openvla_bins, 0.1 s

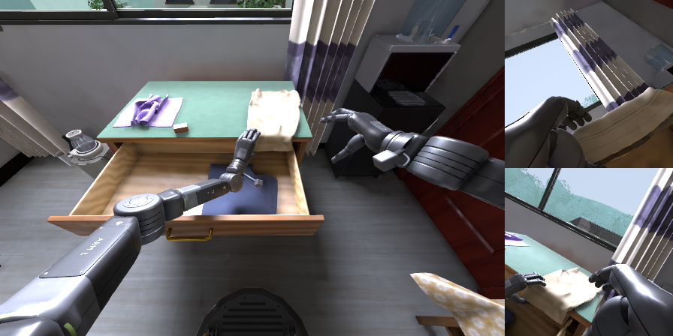R 218 -80 466, -35 15 92, -17 -98 10, 96, tips 15 -10 124, 21 104 125, 4 104 126, -13 105 121, -28 103 103. L 17 -113 741, 36 -42 83, -14 86 50, 70, tips 15 -3 125, 21 -87 125, 4 -89 126, -13 -89 122, -27 -89 109. Base. Head 0 39. Camera 631, 0 -65 -76

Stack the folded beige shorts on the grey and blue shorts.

128 128 128 128 128 128 255 128 128 128 128 128 128 128 128 128 128 128 128 128 128 128 128 129 126 128 128 128 167 128 128 128 128 129 128 128 130 128 128 129 128 128 128 128 128 128 128 128 128
